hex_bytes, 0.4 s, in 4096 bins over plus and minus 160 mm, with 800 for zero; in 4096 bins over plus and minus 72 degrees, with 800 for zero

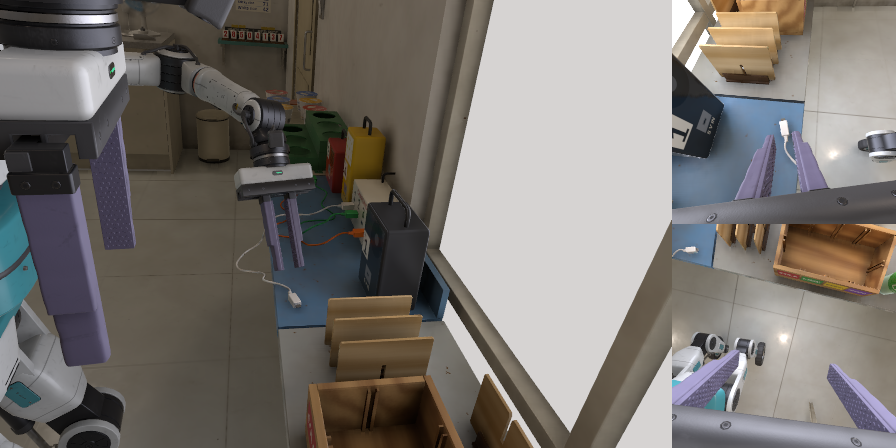R -155 209 283, 0 100 0, 25 0 -97, 128. L -46 429 668, 25 82 -52, -91 0 -42, 25. Base. Camera 488, 4 46 89, 100 -8 0

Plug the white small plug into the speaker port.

800800800800800800000816810A0E8117FE7EBCE6800800800
